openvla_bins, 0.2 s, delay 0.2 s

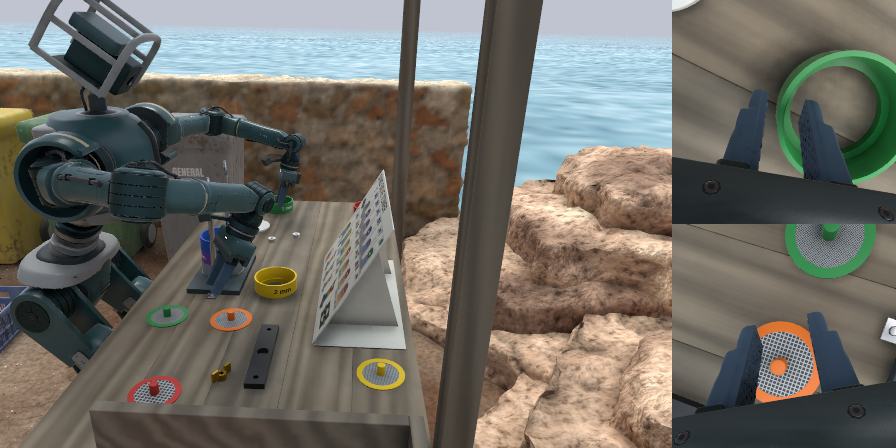R -264 131 1091, -46 88 10, -47 -33 82, 35. L -193 -78 1732, -27 91 30, -21 -36 91, 25. Base. Camera 613, 2 -93 -37

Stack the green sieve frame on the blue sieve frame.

128 128 128 128 128 128 81 129 130 129 128 126 128 57 128 128 128
